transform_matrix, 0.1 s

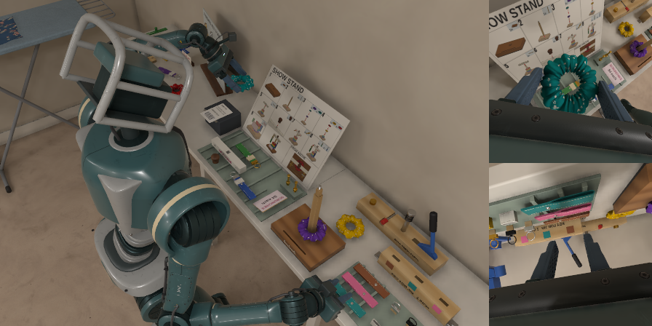R 356 -443 875, 86 -1 -51, 1 100 -1, 40. L 502 241 1120, 45 -47 -76, -72 -69 -1, 83. Base. Camera -159 -713 1932, 40 56 -72, 81 -58 -1
right matrix: -0.506 0.011 0.862 0.356 0.000 1.000 -0.013 -0.443 -0.862 -0.007 -0.506 0.875; gripper: 0.040
left matrix: 0.518 -0.724 0.455 0.502 -0.549 -0.690 -0.472 0.241 0.656 -0.005 -0.755 1.120; gripper: 0.083
base: 0.000 0.000 0.000

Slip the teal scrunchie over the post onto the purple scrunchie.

right matrix: -0.506 0.010 0.862 0.356 0.000 1.000 -0.012 -0.443 -0.863 -0.007 -0.506 0.875
left matrix: 0.458 -0.792 0.403 0.497 -0.600 -0.610 -0.517 0.182 0.656 -0.005 -0.755 1.109
